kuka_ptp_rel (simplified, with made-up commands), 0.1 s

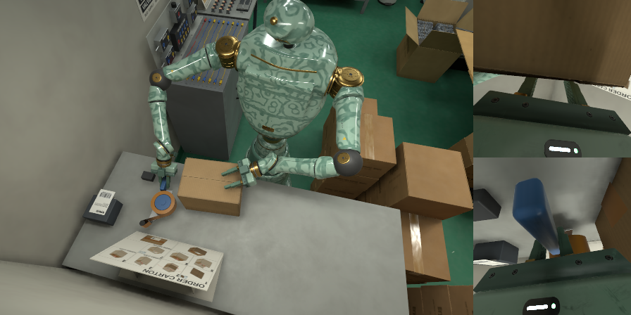R joints 74 55 -108 82 65 -31 44, 553 -368 66, 53 9 -84, -25 97 -6, 22. L joints 87 20 -124 106 -18 -44 130, 466 -74 203, 56 -76 -32, 81 59 1, 50. Torso joints 449. Base. Camera 821 148 1148, -44 -21 -87, -40 92 -2

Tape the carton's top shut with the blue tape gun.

R: PTP_REL {A1 2.98, A2 -0.46, A3 -1.16, A4 -0.97, A5 4.99, A6 -2.33, A7 -8.60}
R: GRIP(0.4)
L: PTP_REL {A1 0.02, A2 -0.02, A3 -0.01, A4 0.07, A5 0.08, A6 -0.09, A7 -0.04}
